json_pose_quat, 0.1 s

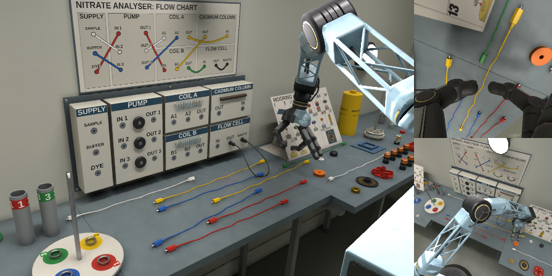R 724 -462 99, 5 16 -99, -97 -24 -9, 16, tips 0 -21 158, 30 125 157, 0 19 160, -30 125 157. Base. Camera 13 701 652, 67 -65 -37, -68 -73 3
{"arm": {"position": [0.724, -0.462, 0.099], "rotation": [0.079, -0.788, 0.610, 0.030], "gripper": 0.016, "thumb": [0.000, -0.021, 0.158], "index": [0.030, 0.125, 0.157], "middle": [0.000, 0.019, 0.160], "ring": [-0.030, 0.125, 0.157]}, "base": [0.000, 0.000, 0.000]}

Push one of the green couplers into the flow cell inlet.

{"arm": {"position": [0.726, -0.476, 0.092], "rotation": [0.069, -0.671, 0.736, 0.054], "index": [0.030, 0.125, 0.156], "middle": [0.000, 0.018, 0.161], "ring": [-0.030, 0.124, 0.158]}}
